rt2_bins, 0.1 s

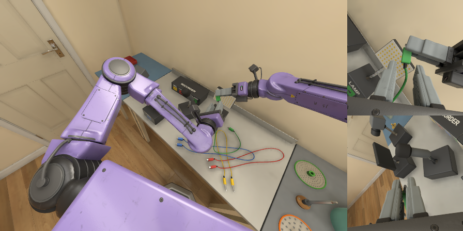R 577 -11 320, 13 82 -56, 65 -50 -58, 11. L 512 -15 302, 99 -11 -13, 0 -76 65, 30. Base. Camera 118 28 710, 54 22 -81, 38 -92 0

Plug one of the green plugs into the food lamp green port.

0 128 128 128 128 128 128 255 135 127 127 128 127 129 175 128 128 128
